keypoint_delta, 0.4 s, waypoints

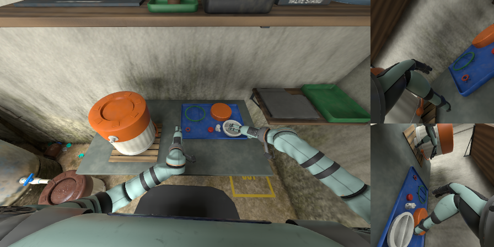R 274 534 340, 2 85 53, -90 -22 39, 81, tips 13 -10 103, 18 89 104, 3 90 105. L -36 583 343, -3 83 56, 3 56 -83, 81, tips 13 10 103, 18 -89 104, 3 -90 105. Base. Camera 1494, 0 80 59, 100 1 0

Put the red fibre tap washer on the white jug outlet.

R498498498500500500500501500t500500500i500500500m500500500 L498499498501500500501500500t500500500i500500500m500500500 B515489503
